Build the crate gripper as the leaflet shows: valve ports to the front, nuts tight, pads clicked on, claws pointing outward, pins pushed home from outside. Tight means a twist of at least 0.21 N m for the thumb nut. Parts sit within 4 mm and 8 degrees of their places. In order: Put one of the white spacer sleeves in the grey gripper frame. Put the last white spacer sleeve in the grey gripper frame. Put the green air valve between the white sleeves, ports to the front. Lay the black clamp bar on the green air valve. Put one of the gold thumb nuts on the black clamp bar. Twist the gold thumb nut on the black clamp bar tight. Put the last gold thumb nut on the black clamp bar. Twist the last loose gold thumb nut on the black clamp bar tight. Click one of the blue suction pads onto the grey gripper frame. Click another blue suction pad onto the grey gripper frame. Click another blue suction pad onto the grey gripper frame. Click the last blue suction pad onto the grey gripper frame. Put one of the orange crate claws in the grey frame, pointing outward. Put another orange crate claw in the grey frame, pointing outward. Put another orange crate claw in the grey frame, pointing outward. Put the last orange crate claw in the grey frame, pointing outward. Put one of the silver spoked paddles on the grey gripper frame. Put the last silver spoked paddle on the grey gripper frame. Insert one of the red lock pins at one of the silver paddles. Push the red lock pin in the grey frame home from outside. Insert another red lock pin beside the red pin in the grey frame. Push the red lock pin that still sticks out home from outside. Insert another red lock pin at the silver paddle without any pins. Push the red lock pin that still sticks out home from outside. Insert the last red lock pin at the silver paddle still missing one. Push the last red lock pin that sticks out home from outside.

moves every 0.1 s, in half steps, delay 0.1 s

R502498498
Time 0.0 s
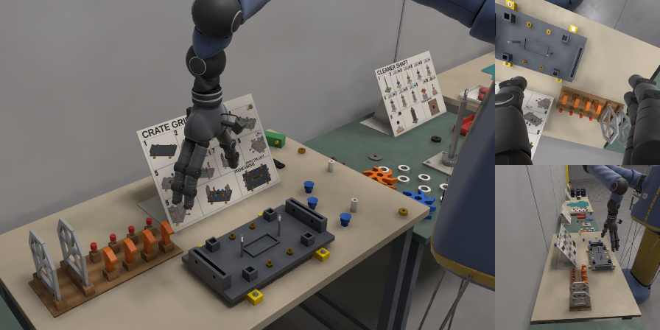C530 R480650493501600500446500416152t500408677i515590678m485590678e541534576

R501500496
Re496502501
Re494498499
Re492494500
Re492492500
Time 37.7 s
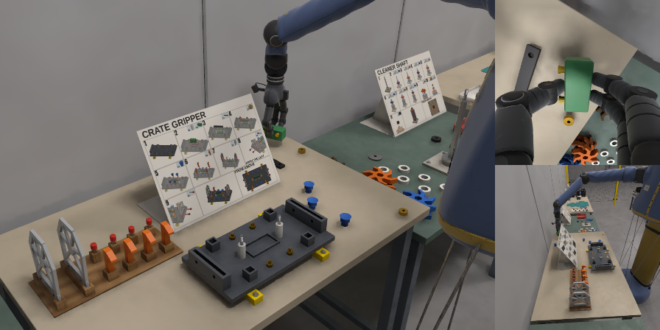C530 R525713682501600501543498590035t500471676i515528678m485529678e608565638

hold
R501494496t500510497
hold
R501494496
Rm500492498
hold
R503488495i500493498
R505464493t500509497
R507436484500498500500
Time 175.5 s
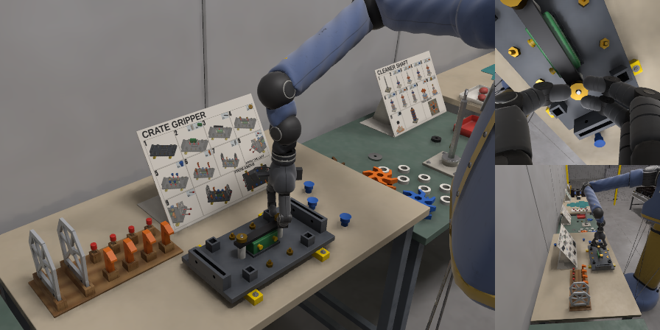C530 R523706534500600500498500600013t500480657i515516660m485515660e585585613

R500496498500600500500t500512495m500488494
R500496498500600500500
R500498498500600500500t500510496i500490495m500489495
R502498498500600500500m500490495e509506502
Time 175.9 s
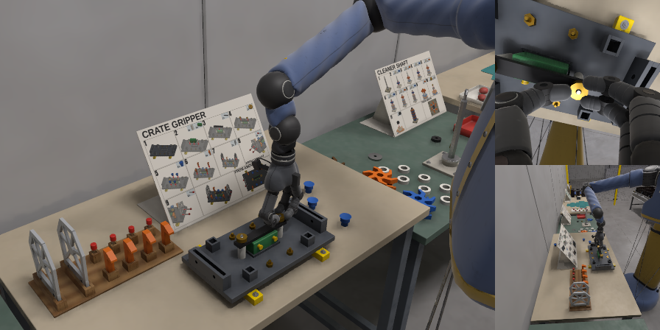C530 R523706534500600500566500575013t500480658i515516660m485515660e586587613

R502498498500600500500t500509496i500491495
R502498498500600500500m500491495
R502498500500598500500t500509496
R502498500500598500500m500491496e506504501
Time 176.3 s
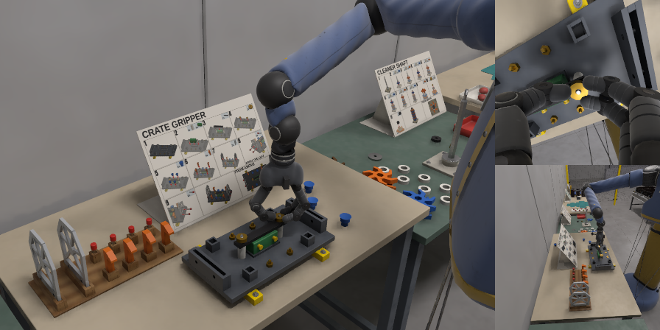C530 R523706534500600499599500511013t500480658i515516660m485515660e587589613

R502498500500600500500i500492496
R502498498500600500500
R504498497500600500500
R504498497500600500500e506506501
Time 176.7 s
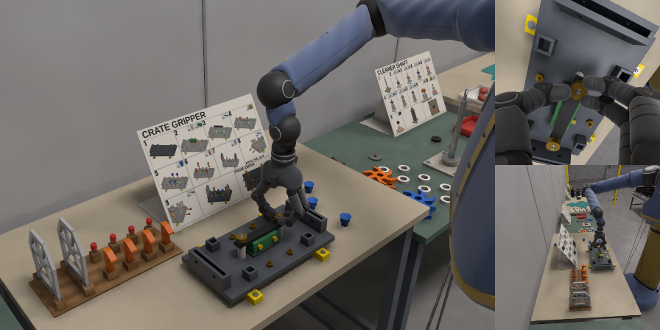C530 R523706534500600500582500442013t500480658i515516660m485515660e588590613

R504498497500600500500
R504498497500598498500
R504498497498598498500
R504498497498598500500e511502502
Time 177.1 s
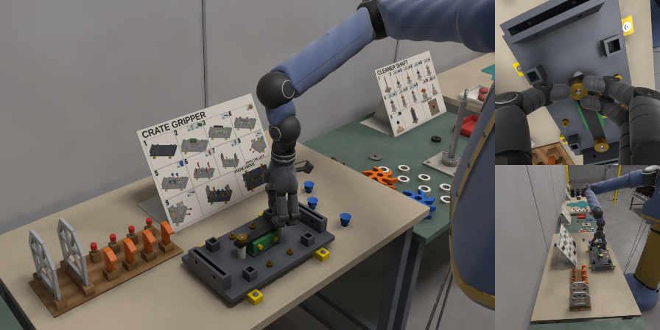C530 R523706534500600500522500402013t500480658i515516660m485515660e589592613

R504498497500596500500
R503498495500596500500t500508497
R503498495500596500500
R503498495498594500500
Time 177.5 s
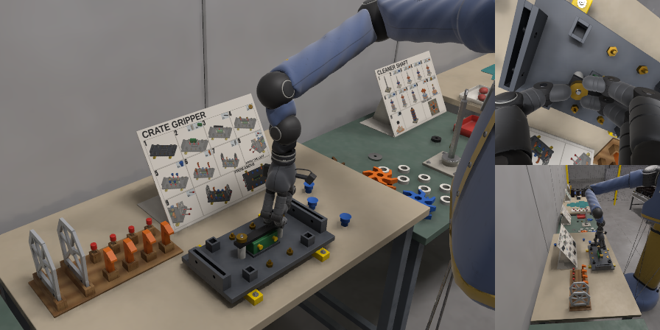C530 R523706534500600500452500412013t500480658i515516660m485515661e590593613

R503498495498594500500e511504502
R503498495500596500500
R503498495500594500500
R503498495500596502500
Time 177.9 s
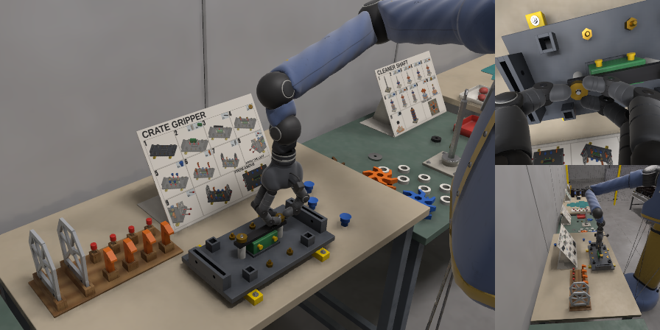C530 R523706534500600500407501464013t500480658i515516660m485515661e590595612

R503498495500596502500e511504504
R501498496498582500500
R501498496498552500500
R501498496500530502500
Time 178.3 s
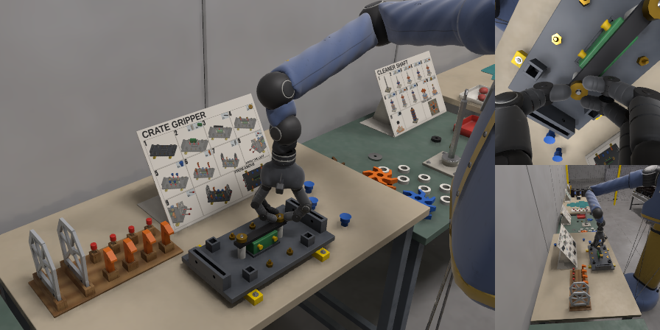C530 R524706534500600500403501526013t500480658i515516660m485515661e591596612

R501498496500520502500
R501498496500520500500
R501498496500520500500
R501498496500520500500
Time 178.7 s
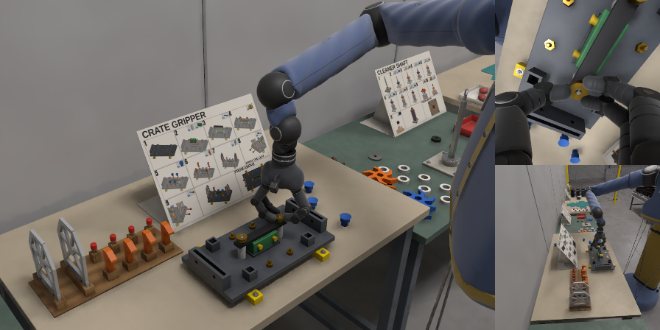C530 R524706534500600500409500542013t500480658i515516660m485515661e591597612

R501498496500520502500
R501498496500520502500
R501498496500520500500
R501498496500520500500e522534498
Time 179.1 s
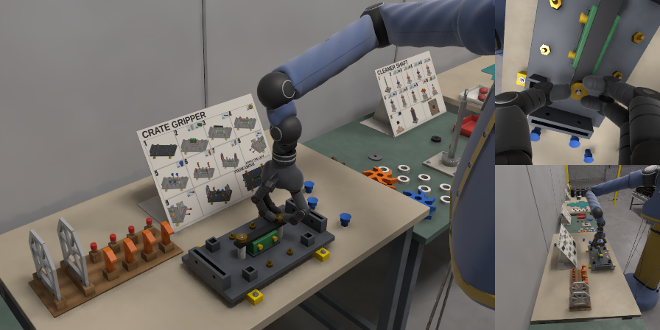C530 R524706534500600500417500555013t500480658i515516660m485515661e591598612

R500500500498518502500e540556494
Rt500507497m500491495
hold
Rt500508497
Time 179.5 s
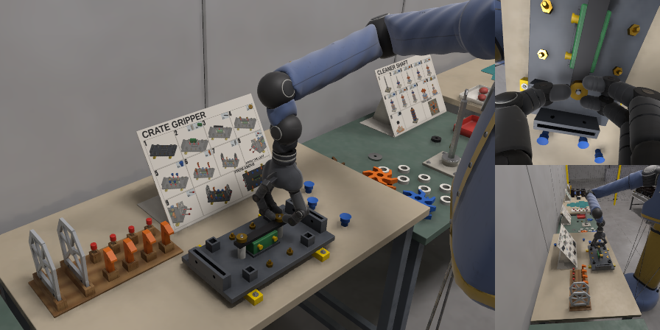C530 R523706534500600499422500563013t500479658i515516660m485515660e595605611

hold
R502498498500498500500t500506498i500494497m500494497
R501496496502488500500t500502499i500498499m500498499e494490501
R501496496504472499500t500499500i500501500m500501500e485472505
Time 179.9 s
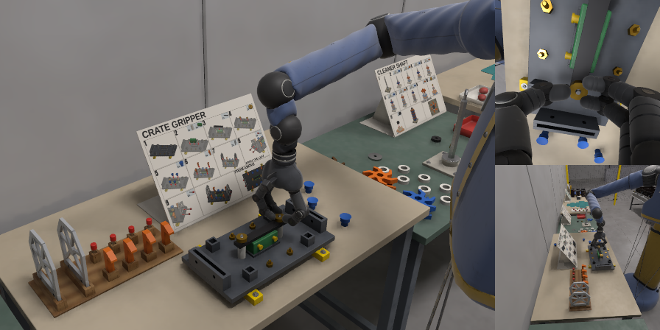C530 R523706534500600499422501562014t500479658i515516660m485515660e595605611

R501498496502450502500t500497500i500502500m500502500e489466506
R501498496500434500500t500496500i500503500m500503500
R504498497500426500500t500495501i500505500m500505500
R504496497502418500500t500495500i500508499m500509499
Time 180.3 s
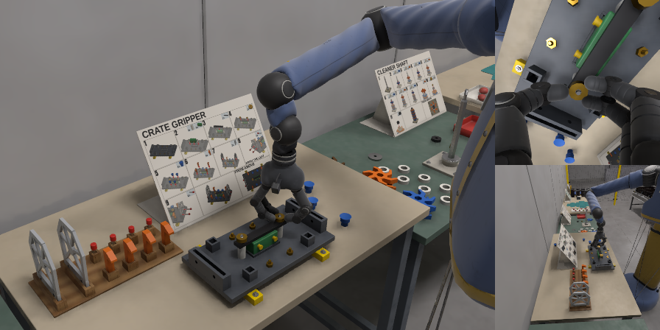C530 R524707534500600500404500528020t500476658i515519661m485518661e592600612

R502496498502410500500t500499500i500505499m500509499
R500496498500404500500i500503500e503490504
R500498498500402500500m500501500
R502498500502402500500
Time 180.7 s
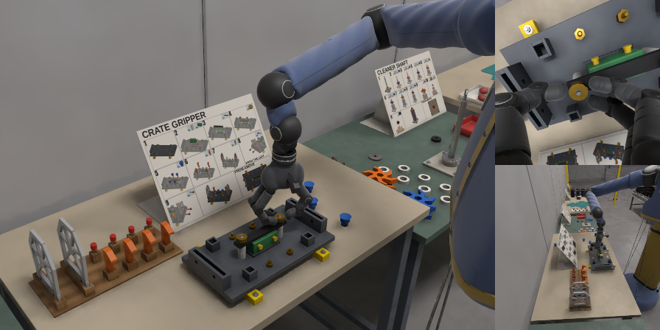C530 R524706534500600500408500461030t500473658i515525660m485527660e592599612

R500496498502404500500m500498500e503492505
R500496498500404500500
R500496498500404500500
R502498498502402500500e503490505
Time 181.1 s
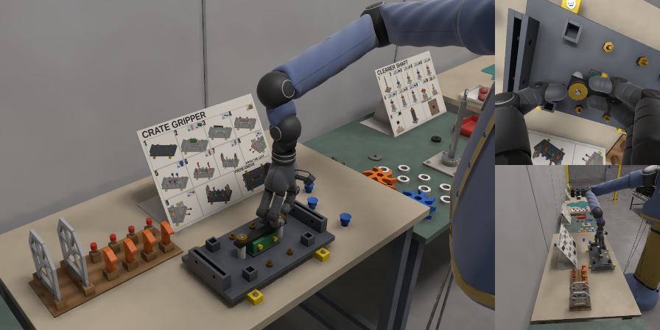C530 R523706534500600499456500410029t500474658i515525660m485525660e591597612

R502498498502402500500
R500498498502404500500
R500498498500404500500
R499496496500404500500e503490504
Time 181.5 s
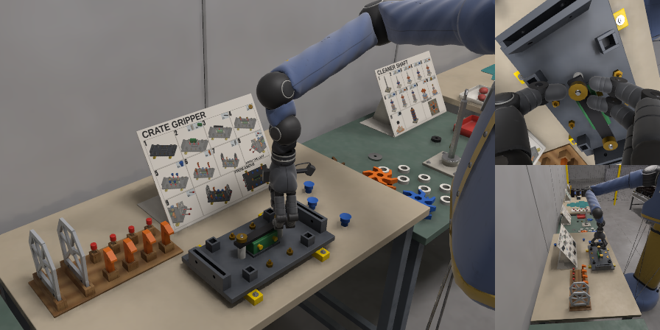C530 R523707534500600500526500403029t500474658i515525660m485525660e590596612

R501496496500404500500
R501496496502404500500
R502498498502404500500e501492504
R499498496500402500500
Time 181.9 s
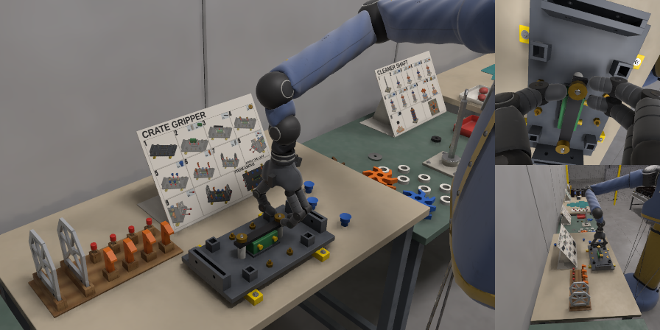C530 R523706534501600500583500444029t500474658i515525660m485525660e590595612

R501498496500402500500
R501496496500404500500
R502496498502404502500e501486504
R502498498502404502500
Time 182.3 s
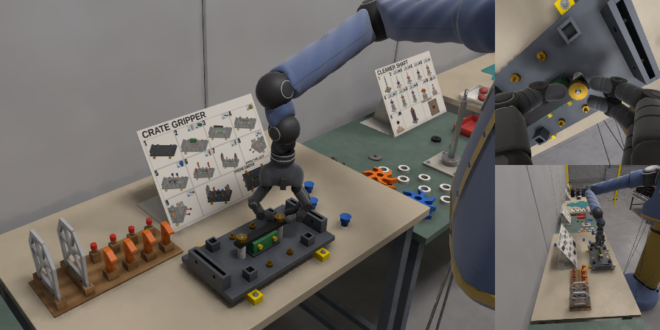C530 R523706534500600500599500513029t500474658i515525660m485525660e589593612

R501498496500404500500
R501496496500402500500
R504496497502402500500
R504498497502404500500e500492502
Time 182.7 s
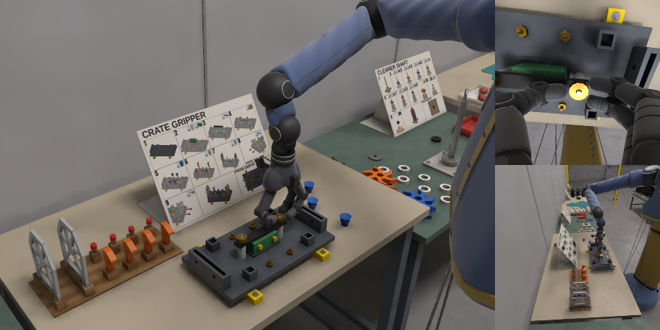C530 R523706534500600500566500575029t500474658i515525660m485525660e588591613

R501498496500404500500
R502496498500404500500
R504496497502404500500
R504496497502412500500e501488504
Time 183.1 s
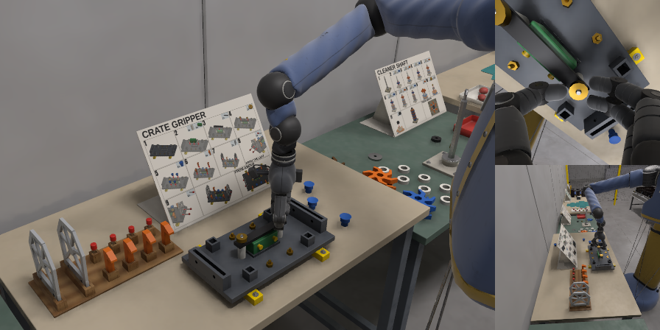C530 R523706534500600500500500600029t500474658i515525660m485525660e587590613

R502498498500446500500
hold
hold
Ri500499500
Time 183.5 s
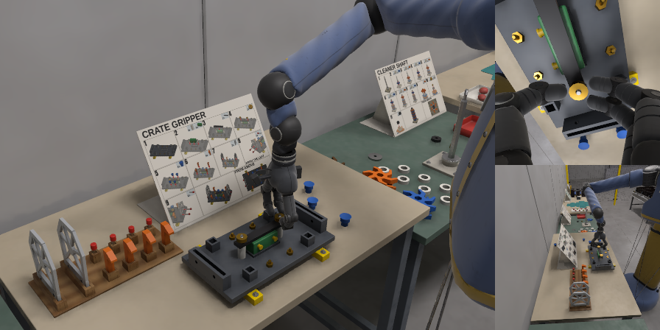C530 R523706534500600500468500595029t500474658i515525660m485525660e587588613

Rt500509501i500490500m500491501
Rt500502500i500498499m500499500e500490502
Rt500507497i500494497m500495498
R502496498t500497500i500495500m500495500
Ri500496501m500496501
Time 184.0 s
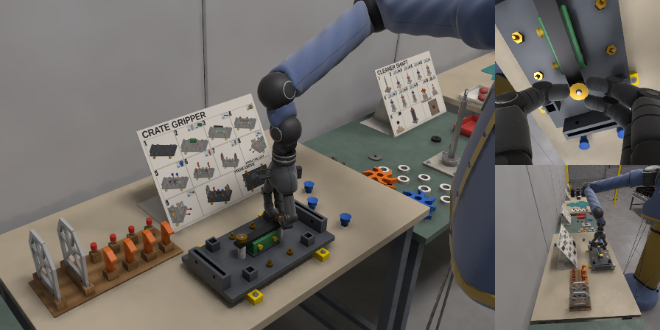C530 R523706534500600500468500595020t500478658i515520659m485521660e586587613

Ri500502501m500496501
R501498496500508500500t500503499i500498499m500499499e496488501
R501498496500522500500t500510495i500494496m500494496e494482501
R501498496500546500500t500516492i500488494m500490494
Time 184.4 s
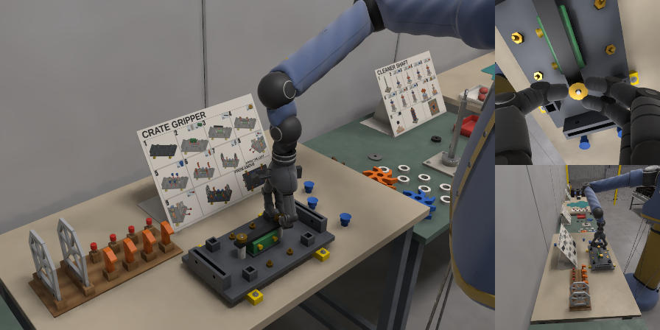C530 R523706534500600500470500596019t500476659i515519660m485517660e586586613

R502496498500574500500t500513493
R502496498500592500500t500511495i500489495m500490495
R502496498500598500500t500512494i500487494m500489494
R502496498500600500500t500514493i500486494m500488494e509508502
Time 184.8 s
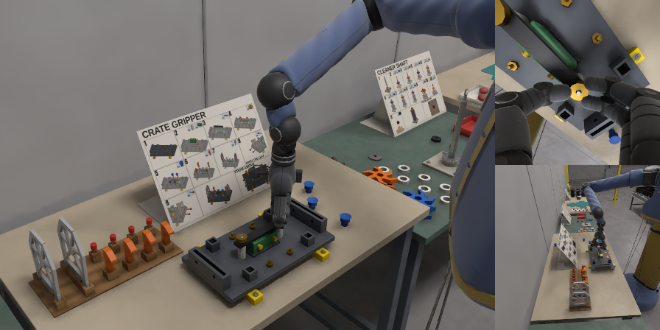C530 R523707534500600500518500598015t500480657i515518659m485517660e585586613

R502496498500600500500
R502496498500598500500
R502496498498598500500t500513493e511504502
R502496498498598500500i500487494m500490494
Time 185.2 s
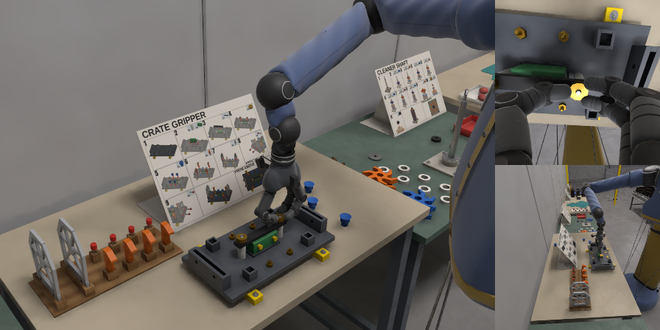C530 R523706534500600500580500561014t500480658i515518660m485516660e586588613

R502496498498598500500t500512494i500488494
R502496498500598500500
R504496497500598500500t500511494e509504502
R504496497500598500500i500489494m500491494
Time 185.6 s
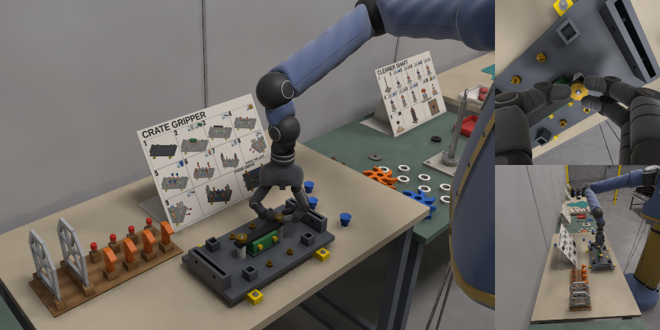C530 R523707534500600500600500492014t500480658i515518660m485516660e587590613

R504496497498598500500t500511495
R504496497498600502500m500491495
R504496497500600502500e511504504
R504496497500598500500
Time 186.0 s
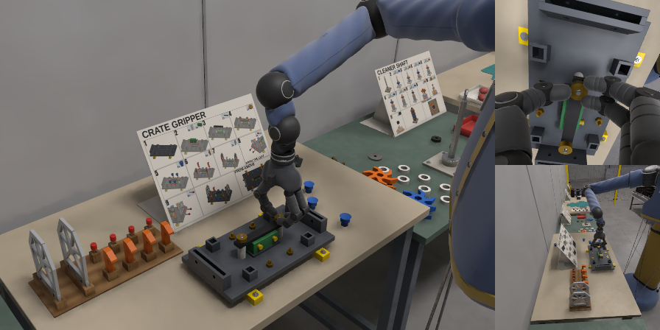C530 R523707534500600500569500428014t500480658i515517660m485516660e589592613

R504496497498596500500
R504496497498598500500
R504496497500598500500e509504502
R503496495500598500500
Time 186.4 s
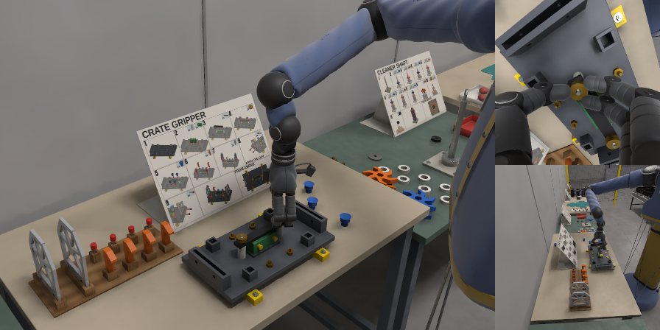C530 R523707534500600500503500400014t500480658i515517660m485516660e590593613

R503496495500598500500
R503496495500598502500
R503496495500600502500e511504502
R503496495500600500500
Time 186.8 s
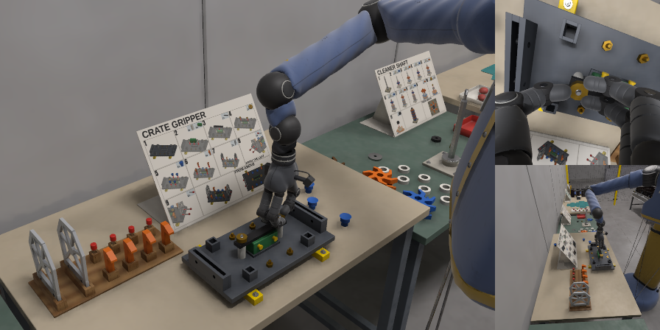C530 R523707534500600500437500423014t500480658i515517660m485516660e590595613

R501496496498598500500
R501496496500586502500
R502496498500550502500
R500496498500518500500
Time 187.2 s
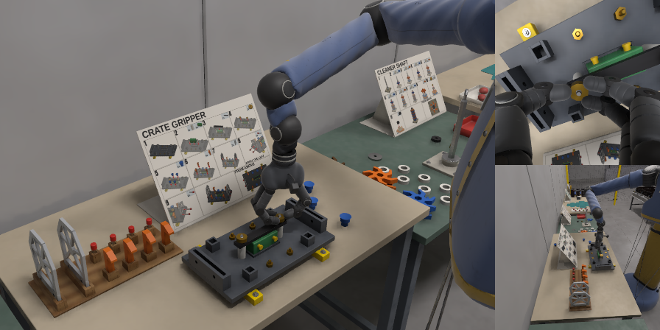C530 R524707534500600500402500481015t500480658i515517660m485517661e591596612

Rt500510495m500489493
hold
R500496498502506502500e501488506
R502496498502518502500e495478505
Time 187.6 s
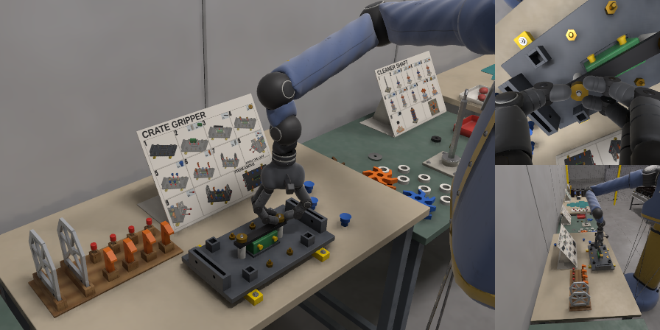C530 R524707534500600499401500488015t500480658i515517660m485518660e591597612

R500496498500536500500e489462506
R500496498500562500500t500511495i500489494m500487493e479442506
R500496500500570500500t500512494m500486492e480448504
R500496502500546500500i500492495m500485492
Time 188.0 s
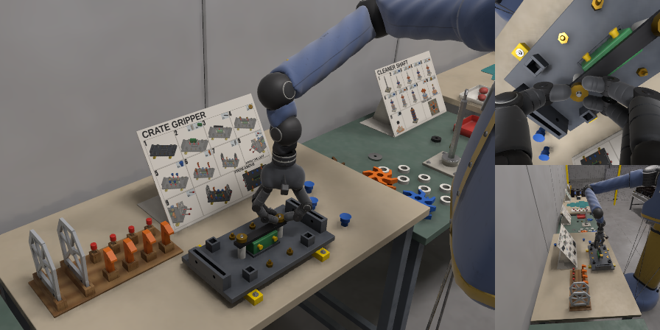C530 R524707533500600500401500513014t500480658i515514659m485519660e587589613

R502496502500518502500t500512494i500495496
Rt500511494i500496497
Rt500511495i500497498m500485493
Rt500507497i500498499m500490496
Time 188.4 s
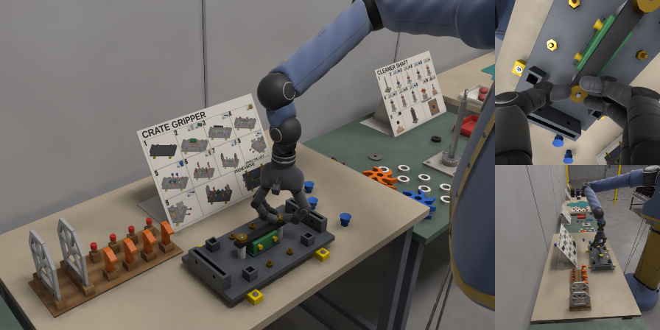C530 R523707533500600500406500533013t500480658i515512658m485520660e585586613

Rt500502499i500499499m500497499
Rt500499500i500501500m500501500
Rt500497500i500503500m500502500
Rt500496500i500504500m500503500
Rt500495500i500508500m500505499
Rt500494500i500514501m500507499
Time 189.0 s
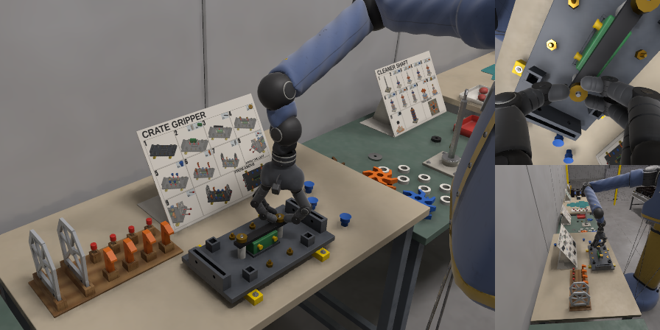C530 R523706533500600500406500533019t500477658i515514659m485522661e585586613

Rt500497500i500515501m500503499
Ri500511502
Ri500502501
Rm500499500
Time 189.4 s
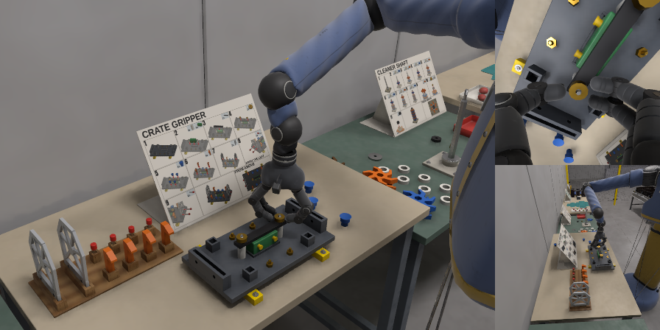C530 R524707534500600500406500534033t500472658i515528659m485527660e586586613

hold
hold
Ri500499500
hold
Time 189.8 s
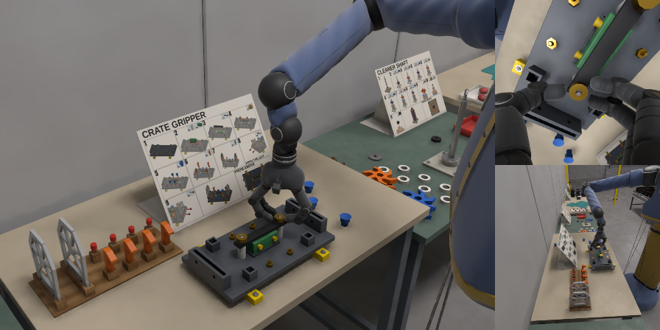C530 R523706534500600500406500533032t500472658i515527660m485526660e586586613

R502498498500496500500
R502498500500484500500
R502498500500466500500
R502496498502436500500e500492502
R502496498502416500500
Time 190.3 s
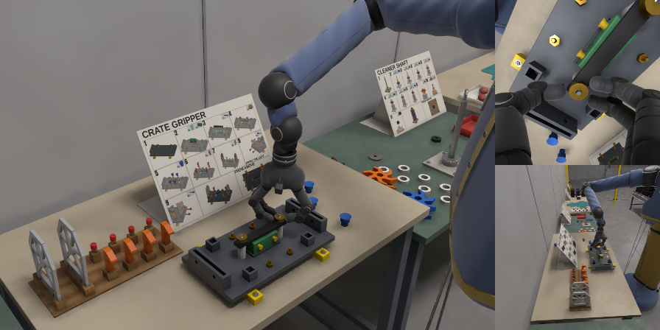C530 R524707534500600500402500521031t500472658i515526660m485526660e586586613

R500496498502436500500
hold
R502498498500496500500
hold
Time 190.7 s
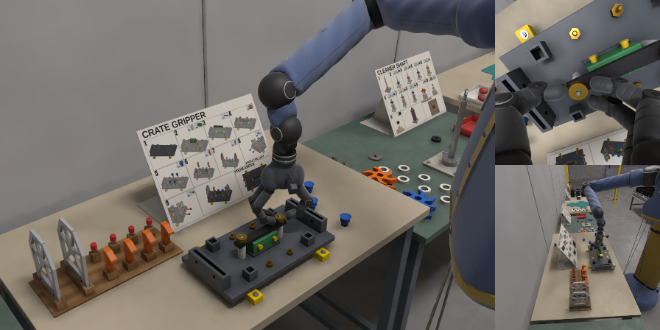C530 R523707534500600500402500479031t500472658i515526660m485526660e585585613

hold
Rt500502500i500498500m500498500
Rt500510500i500489500m500489500
Rt500511500i500488500m500488500
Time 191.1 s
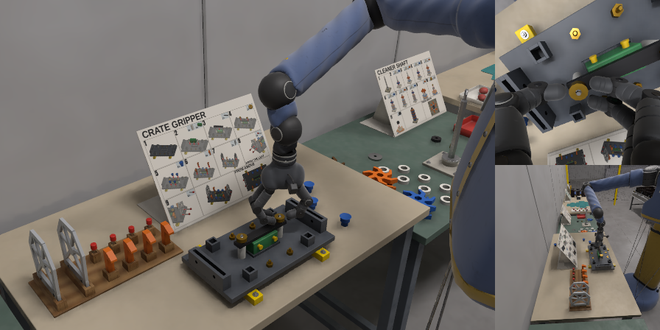C530 R524707534500600500402500479029t500473658i515525660m485525660e586585613

Rt500510500i500493500m500490500
Rt500499499i500501499m500501499
Rt500505495i500497496m500497496
Rt500511491i500491493m500492493
